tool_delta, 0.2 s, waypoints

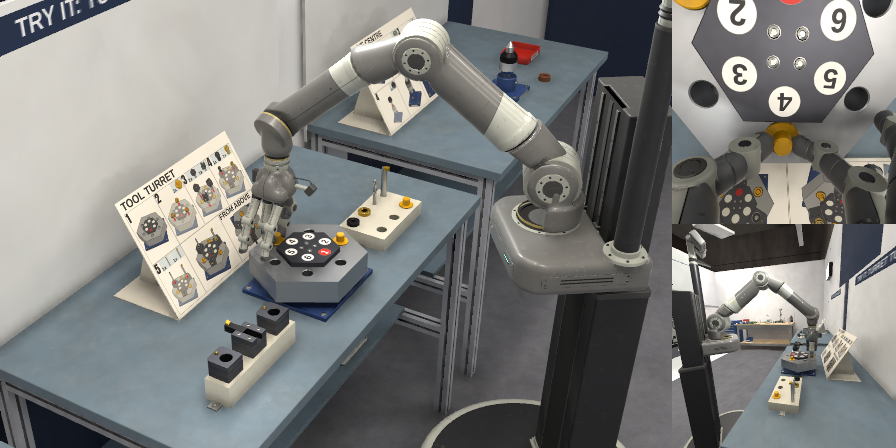R -135 1218 1918, -3 100 -6, -50 -7 -87, 14, tips 0 -21 175, 30 95 177, 0 16 177, -30 94 176. Base. Camera 2133, 0 53 85, 100 -1 0

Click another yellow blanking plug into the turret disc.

R500500500500500500501t500498500i500500500m500501500r500500500 B500500500
